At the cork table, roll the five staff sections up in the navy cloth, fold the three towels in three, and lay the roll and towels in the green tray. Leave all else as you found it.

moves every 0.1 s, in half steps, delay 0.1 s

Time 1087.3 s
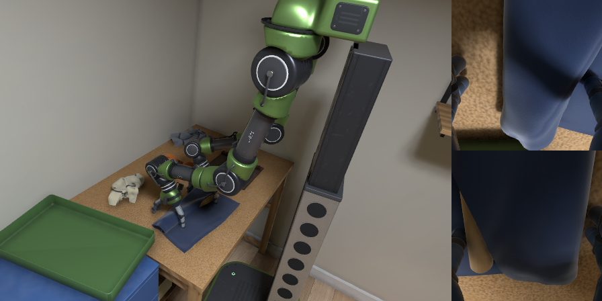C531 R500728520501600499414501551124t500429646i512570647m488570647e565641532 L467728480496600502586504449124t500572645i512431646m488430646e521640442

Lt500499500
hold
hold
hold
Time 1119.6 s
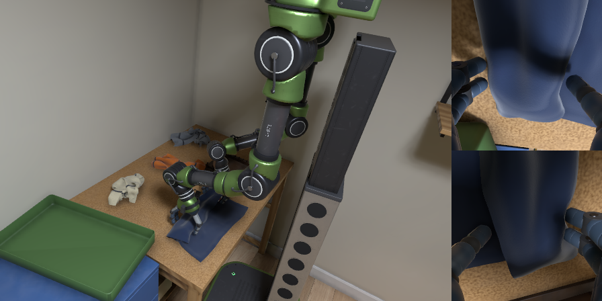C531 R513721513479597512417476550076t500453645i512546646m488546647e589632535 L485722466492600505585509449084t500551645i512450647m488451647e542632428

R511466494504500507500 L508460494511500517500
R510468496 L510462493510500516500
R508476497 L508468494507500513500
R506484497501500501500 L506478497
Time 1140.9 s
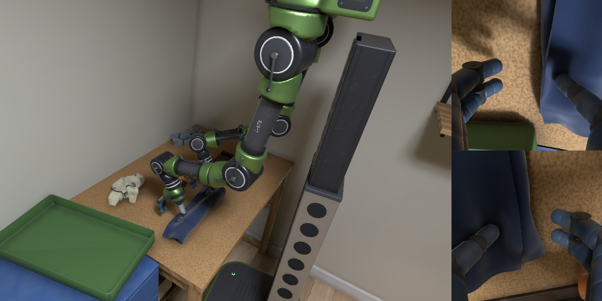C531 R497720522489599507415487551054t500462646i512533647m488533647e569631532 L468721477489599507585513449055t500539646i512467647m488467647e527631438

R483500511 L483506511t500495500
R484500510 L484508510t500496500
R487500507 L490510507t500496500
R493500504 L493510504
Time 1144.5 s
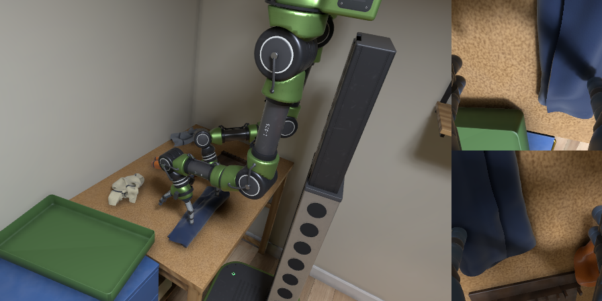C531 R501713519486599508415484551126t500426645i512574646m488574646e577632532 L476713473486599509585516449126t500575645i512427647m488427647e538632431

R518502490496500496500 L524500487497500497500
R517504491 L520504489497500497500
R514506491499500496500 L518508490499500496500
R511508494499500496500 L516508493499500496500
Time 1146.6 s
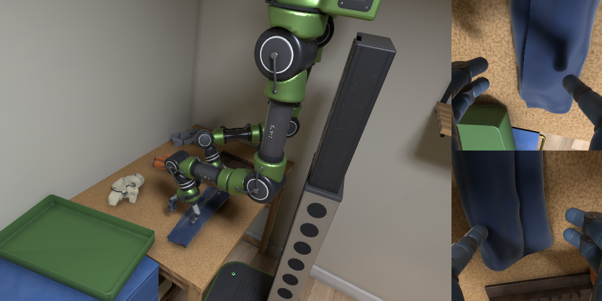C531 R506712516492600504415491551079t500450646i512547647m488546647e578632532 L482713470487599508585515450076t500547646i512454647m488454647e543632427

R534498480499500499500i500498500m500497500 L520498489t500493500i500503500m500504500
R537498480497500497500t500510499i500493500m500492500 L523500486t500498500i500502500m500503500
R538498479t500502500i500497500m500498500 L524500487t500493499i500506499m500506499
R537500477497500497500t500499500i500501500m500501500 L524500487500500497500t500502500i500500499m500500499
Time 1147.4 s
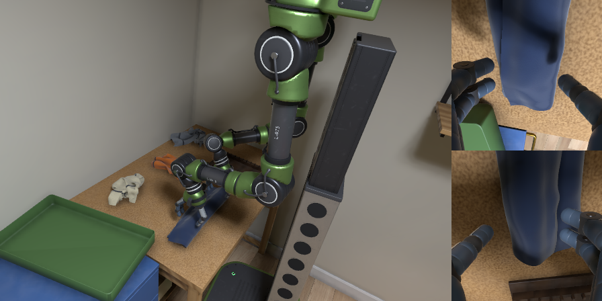C531 R517712509495600502414495551071t500455646i512543647m488543647e586632534 L489713466489599508585514450067t500543646i512458647m488459647e549631423

R524506487 L520508489497500497500
R520516489 L518516490496500496500
R517524491 L516524493494500492500
R513530493 L511530494493500490500
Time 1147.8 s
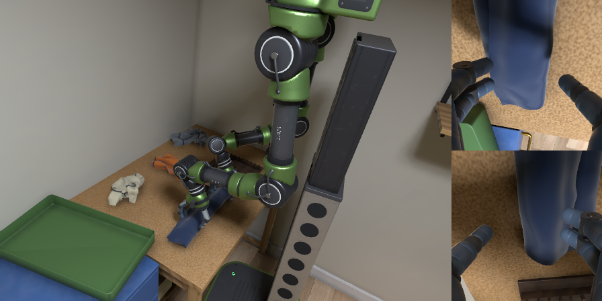C531 R521713507497600502414497551071t500455646i512544647m488544647e588632534 L492714464490599507586512450068t500543646i512458647m488458647e550631422

R508532494 L506530497493502490500
R504532496 L504530499493502490500
R503528500 L503528500
R503528500 L503524500
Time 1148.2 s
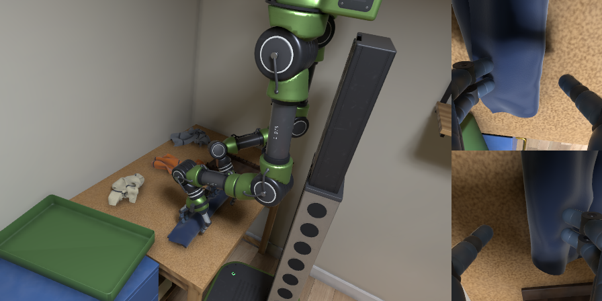C531 R522718506497600502414496552072t500455646i512545647m488545647e587632534 L493719463496600503586505449068t500543646i512458647m488458647e547631425

R501520499 L503518500
R504514499i500498500 L501514499
Rm500499500
Ri500497500m500498500
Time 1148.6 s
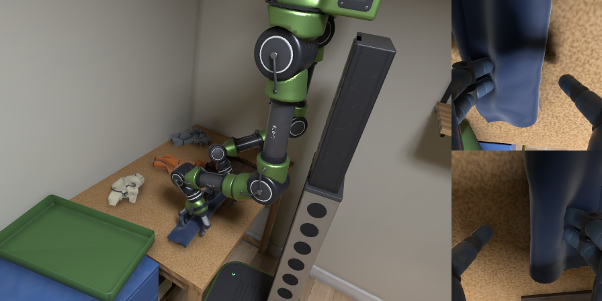C531 R522722506497600502414496552073t500455646i512546646m488545647e586632534 L493722463497600502586504449069t500543646i512458647m488457647e545632426

Ri500496500
Rm500497500 L504502499i500501500
Ri500495500
hold
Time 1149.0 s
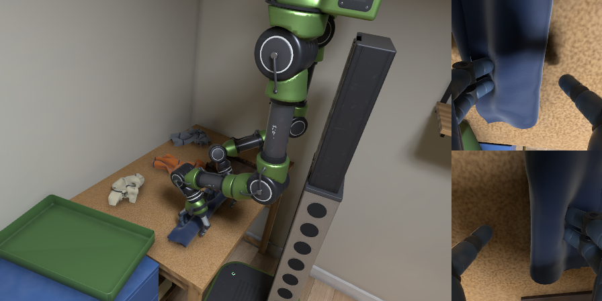C531 R522722506496600502414496552073t500455646i512546646m488545646e586632534 L493723463497600502586504448069t500543646i512458647m488457647e545632426

R504502499i500495501m500497501 Lm500502500
hold
Ri500495501m500496501
Rm500496500
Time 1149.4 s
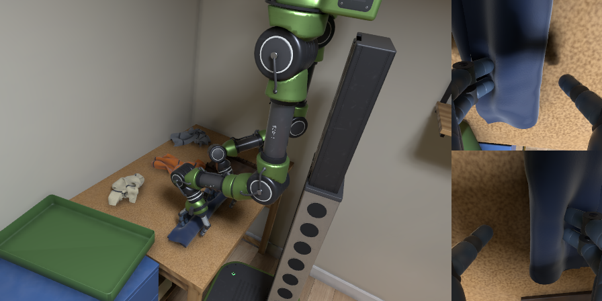C531 R522722506496600502414496552073t500455646i512545646m488545647e586632534 L493723463496600502586504449068t500543646i512458646m488458646e545632426

hold
Ri500495500
Ri500495500
hold
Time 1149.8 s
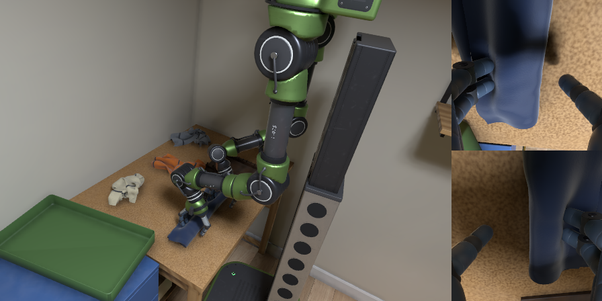C531 R522722506496600502414496552072t500455646i512545647m488544647e586632534 L493723463496600502586504449068t500543646i512458646m488458646e545632426

hold
hold
Li500500501m500502501
hold
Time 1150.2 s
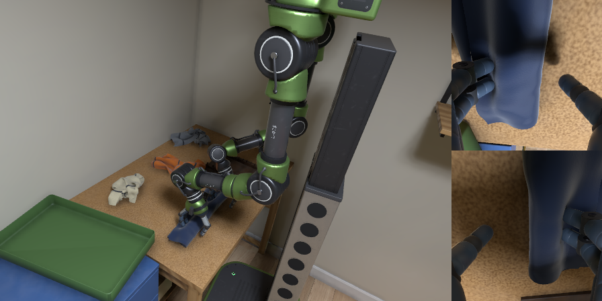C531 R522722506496600502414496552072t500455646i512544647m488544647e586632534 L493723463497600502586504449068t500543646i512458646m488458646e545632426

Rt500499499m500499500
R506500500t500491500i500506501m500508500
R506498500t500482500i500517501m500520500
R506490500t500480500i500523500m500526499
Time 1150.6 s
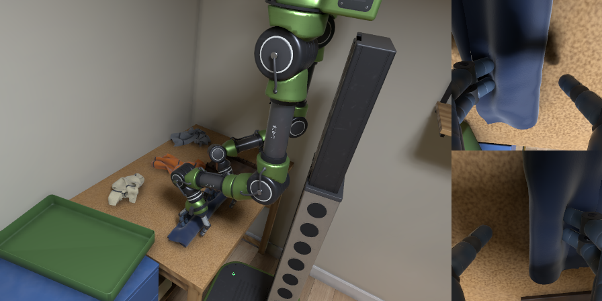C531 R522722506496600502414496552081t500450646i512548647m488549647e586632534 L493723463496600502586504449068t500543646i512458647m488458647e545632426

R503480500t500484500i500525498m500524498 Lm500502500
R501470499t500490499i500516497m500510499 Li500500499
R500468500i500503499m500500501
R500472500i500496501m500496501
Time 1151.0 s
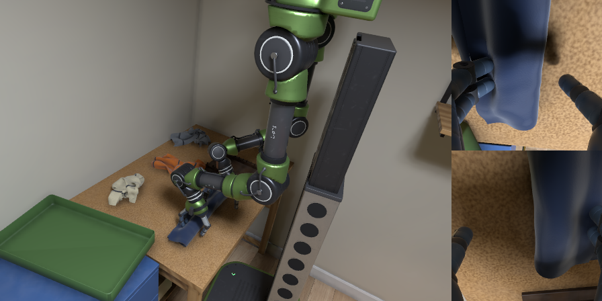C531 R523720506497600502414497552125t500431646i512574646m488573646e587632534 L493723463497600502586504449068t500543646i512458647m488458647e545632426

R499480501499500499500
R494486503497500497500 Lm500502499
R487490507496500493500 Li500501500
R479492513496500493500i500499500
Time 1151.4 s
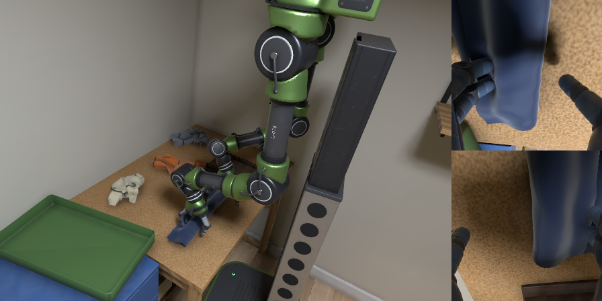C531 R522716506498600501414498552123t500429645i512570647m488569647e588632535 L493723463497600502586504449068t500543646i512457646m488458647e545632426

R472494517496500493500
R469496520496500493500
R465496521496500493500 Li500501501
R468496521496500493500
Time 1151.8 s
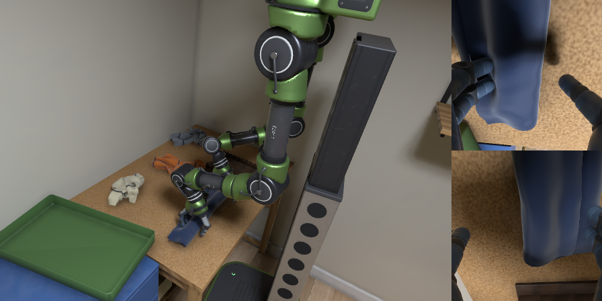C531 R518714508502600498414503552123t500429645i512569647m488569647e582632533 L493723463497600502586504449068t500543646i512458646m488458646e545632426

R469496520497502497500 Lm500502501
R473500519497502497500
R476506516
R480514511500500497500 Li500501500
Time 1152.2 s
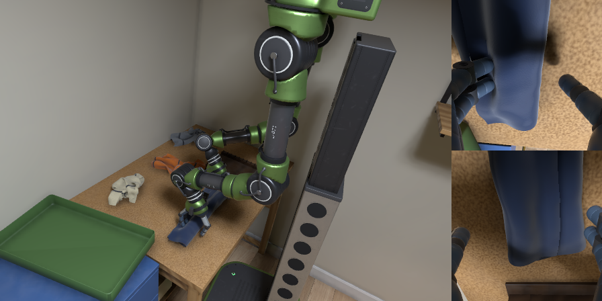C531 R512714512505600495415507552123t500429645i512569647m488569647e576632532 L493723463497600502586504449068t500543646i512458647m488458647e545632426

R484522507500498497500
R492528506500498497500
R496530501 Lm500501500
R501532501
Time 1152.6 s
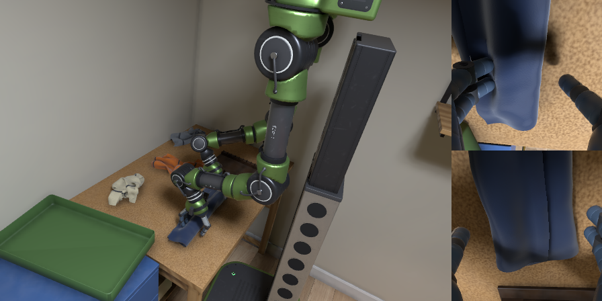C531 R509718514507600495415509551123t500429645i512569647m488569647e569631532 L493723463497600502586504449068t500543646i512458647m488458647e545632426

R501530499
R503530500500500500500
R503528500
R503522500
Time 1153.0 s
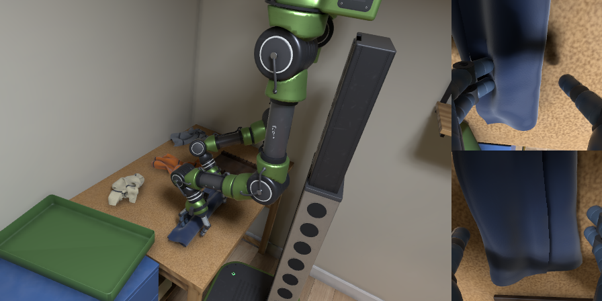C531 R509723514507600495415509551123t500429645i512569647m488569647e567631532 L493723463497600502586504449068t500543646i512458647m488458647e545632426

R500516500
hold
R501504499
hold
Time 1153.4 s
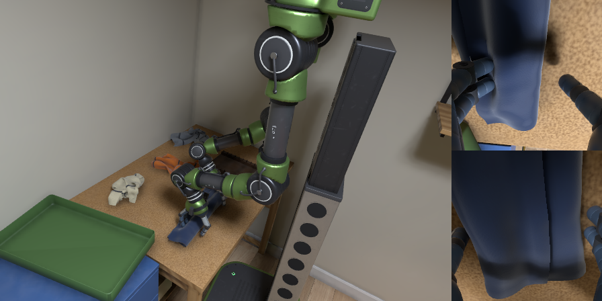C531 R509726514508600495415509551123t500429645i512569647m488569647e565631531 L493723463497600502586504449068t500543646i512458647m488458647e545632426

hold
hold
R504500499t500506501i500496500m500495500
R506500497499500499500t500513501i500489500m500488500
R508498497501500501500t500513500i500489500m500489500 Li500501499m500501499
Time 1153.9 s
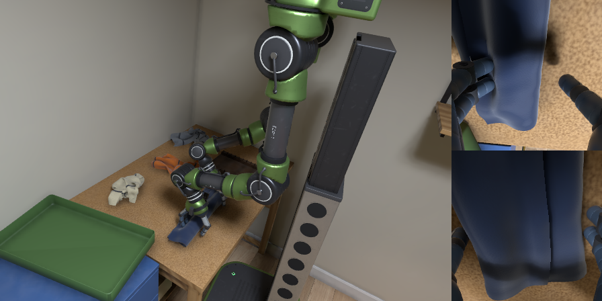C531 R509727514507600495415509551120t500431645i512568647m488568647e565631531 L493723463497600502586504449068t500543646i512458647m488458647e545632426

R510494496504500504500t500511500i500490500m500489500
R510492496506500508500i500495500m500496500
R508492494504500510500m500497500 Li500501500m500501500
R511492494504500510500t500506500i500495500m500494500
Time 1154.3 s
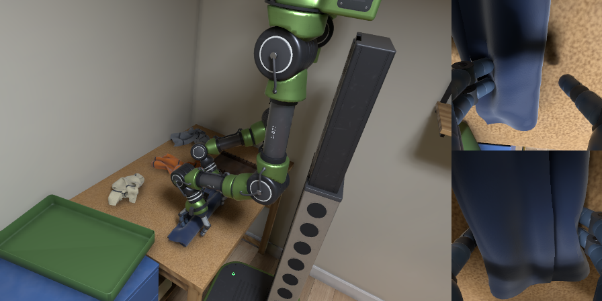C531 R510726513506600496415507551093t500445646i512556647m488555647e568631531 L493723463497600502586504449068t500543646i512458646m488458646e545632426

R511494494506500508500t500509500i500493500m500492500 Li500501501
R511494494506500508500t500509500i500493500m500492500 Lm500501501
R508494494506500508500t500509500i500492500m500492500
R508494494504500510500m500493500
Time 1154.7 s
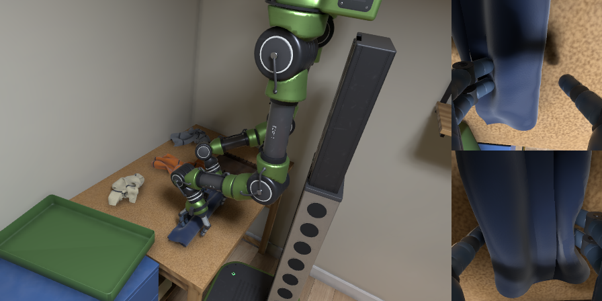C531 R512725512500600500414500552077t500454646i512549647m488548647e575632532 L493723463497600502586504449068t500543646i512458646m488458646e545632426

R510496496504500510500i500495500
R510496496504500507500i500496500m500495500
R510496496504500507500
hold
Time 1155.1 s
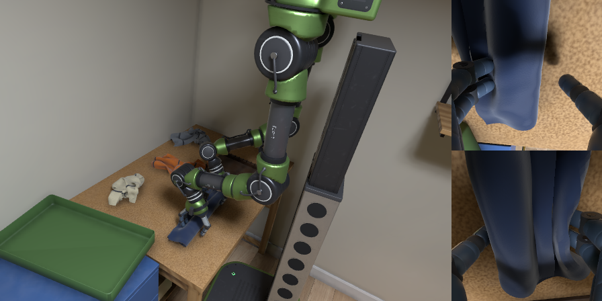C531 R513724512495600502414494552067t500459646i512544647m488542647e578632532 L493723463497600502586504449068t500543646i512458647m488458647e545632426

Ri500498500
hold
hold
Rt500498500i500501500m500501500
Rt500490501i500510501m500510501
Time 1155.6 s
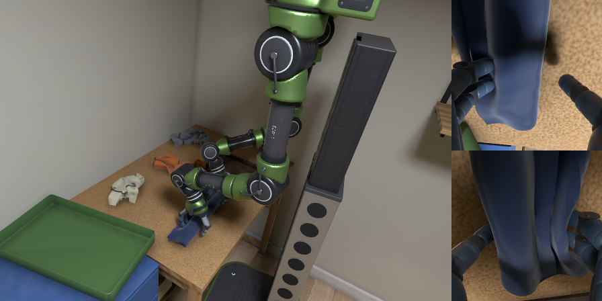C531 R513724511493600504415492551065t500459646i512542647m488541647e580632533 L493723463497600502586504449068t500543646i512458647m488458647e545632426

R500500500499500499500t500480500i500519500m500519500
R499500501t500479499i500520499m500520499
R496500501499500499500m500514499
R497498503500500497500i500506499
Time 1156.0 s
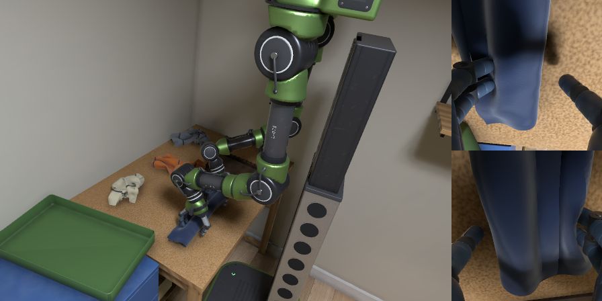C531 R513724511494600503415493551099t500442646i512558648m488557647e579632532 L493723463497600502586504449068t500543646i512458647m488458647e545632426

R496498504500500497500
R496498504499500496500
R494500503
R496500501
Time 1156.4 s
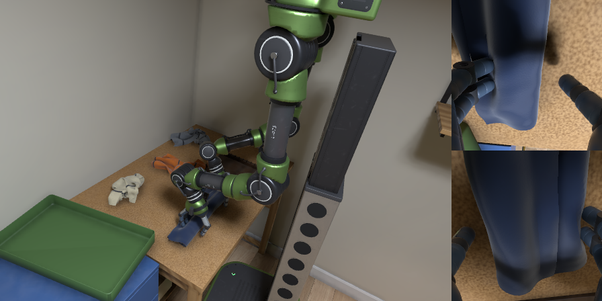C531 R512724512496600502414495551111t500435645i512564647m488564647e577632532 L493723463497600502586504449068t500543646i512458647m488458647e545632426

R496500501499500499500
R497498503 Li500500501
R499498501499500499500 Li500500501
Li500501500
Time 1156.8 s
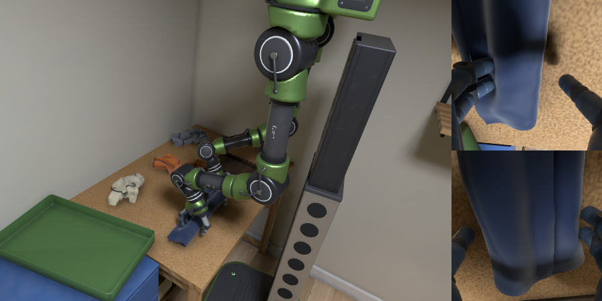C531 R511724512497600502414496552111t500435645i512564647m488564647e576632532 L493723463497600502586504449068t500543646i512458647m488458647e545632426

R500496500 L501496499i500500499
R500492500 L501492499
R500484500 L501486499
R503480500 L503480500
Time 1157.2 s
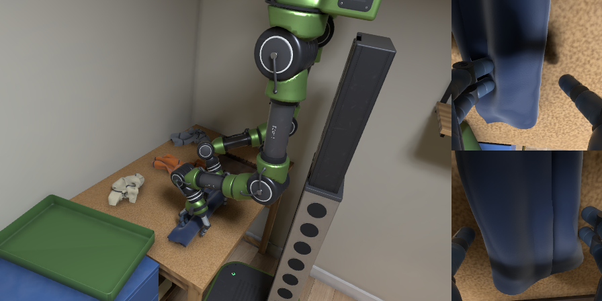C531 R511723513497600501414497552111t500435645i512564647m488564647e575632532 L493722463497600502586504449068t500543646i512458646m488458647e545632426

R503472500 L503474500504500504500
R503468500 L503468500506498508500
R503462500 L503462497509498511500m500499500
R503458500 L503458497507498513500m500499500
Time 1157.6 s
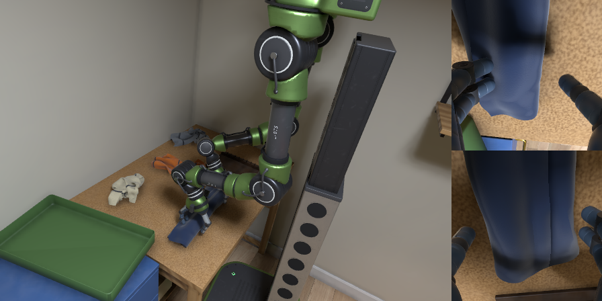C531 R511719513497600501414497551111t500435645i512564647m488564647e577632532 L493718463495600504586506449068t500543646i512458646m488459647e547631424

R503456500 L503458497509500511500
R500456500 L503462500507500510500
R500464500 L503472500504500507500
R501472501 L501480501503500506500
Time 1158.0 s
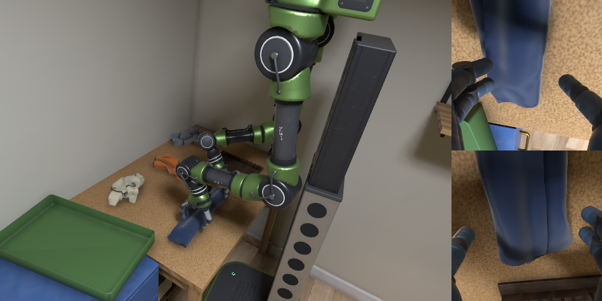C531 R511712513497600501414497552111t500435645i512564647m488564647e580632533 L493711463488599509585514450068t500543646i512458646m488458647e553630420

R503484500
hold
hold
hold
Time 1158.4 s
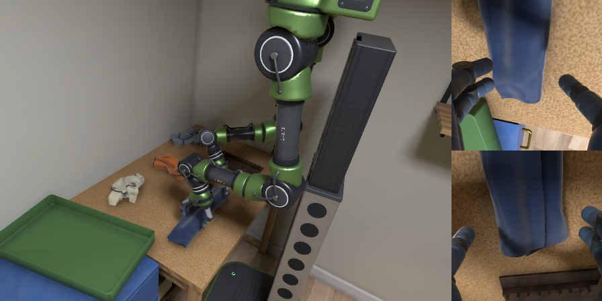C531 R511708513497600501414497552111t500435645i512564647m488564647e581632533 L493709463486599510585517450068t500543646i512458646m488458647e555630419

hold
R496494501500500503500t500497500i500503500m500503500 L497492500501500501500t500503500i500497500m500496500
R490486504503500506500t500496500i500504500m500504500 L492484503503500506500t500512500i500488500m500488500
R480470511507502513500 L482470510504500510500t500520500i500480500m500480500
R472458517510502518500 L472460517509500514500t500519500i500478500m500478500
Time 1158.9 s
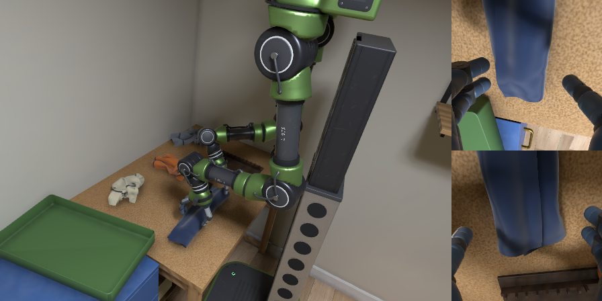C531 R510707513495600502414495552118t500432645i512567647m488567647e581632533 L492707463484598511585519450083t500550646i512451647m488451647e555630419

R462450524513500521500 L462452524510500516500t500515500
R456450530514500523500 L453450530510500516500m500493499
R454456536511500520500 L446454537511502514500
R452462540510500518500 L442460541513504510500
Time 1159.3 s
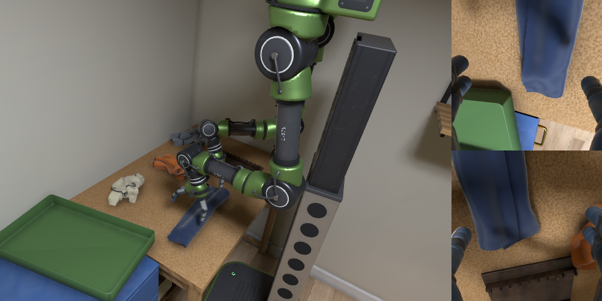C531 R502698518482598510417479551119t500431645i512568647m488568647e582632533 L484699469475595517582530451120t500569646i512433647m488433647e554630420

R452468545507500516500 L442466547514504508500
R455470548507500516500 L441470551516504507500
R455470554509502514500 L441472557514504506500
R459472558509502514500 L439472561513504504500
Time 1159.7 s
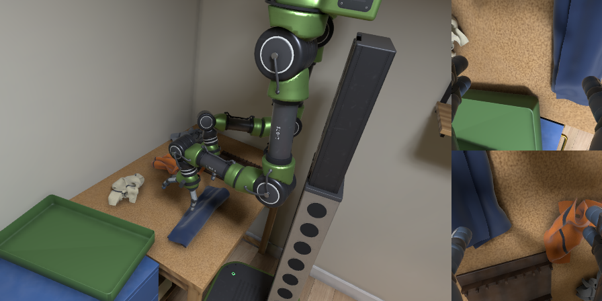C531 R494693525474596513419471550119t500431645i512568647m488568647e581632533 L475694476472593525580537452120t500569646i512432647m488432646e549631423

R461474562507500513500 L438472565511504503500
R462476567509500511500 L438474571513504501500
R462478572507500510500 L438476577511506500500
R464480577509500508500 L437478581511506500500
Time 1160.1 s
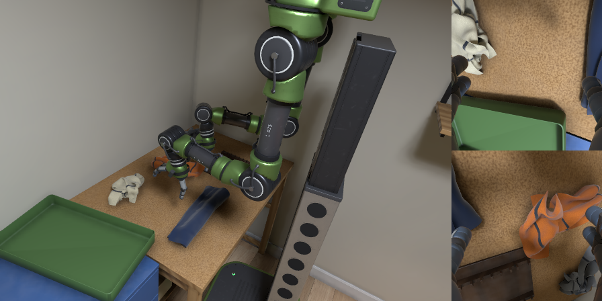C531 R487689537467593518421463549119t500431645i512568647m488568647e578632533 L464689488472590532578541453120t500569646i512432647m488432646e539632430

R465482581507500507500 L435480585511506500500
R468484584507500507500 L434482589513504501500
R469486588509500508500 L433484594513504501500
R472490591509500508500 L433486596514504503500
